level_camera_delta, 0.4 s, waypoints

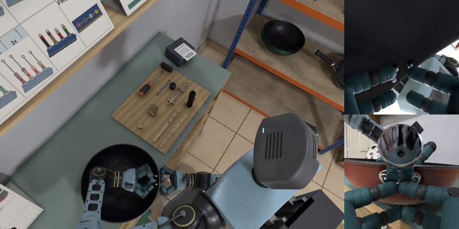R 17 1039 228, -98 -20 -7, -6 -7 100, 0, tips 19 -11 108, 19 5 107, -19 5 109, -19 -5 108. L 21 1002 219, 98 18 1, 12 -71 70, 12, tips 19 14 109, 19 -14 109, -19 -14 109, -19 14 109. Base. Camera 1090, 8 88 46, 100 -9 0

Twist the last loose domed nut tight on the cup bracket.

R500501499492497499500t500510493i500486487m500484486r500516486 L500500500500500500501t500500500i500500499m500500500r500500500 B500500500
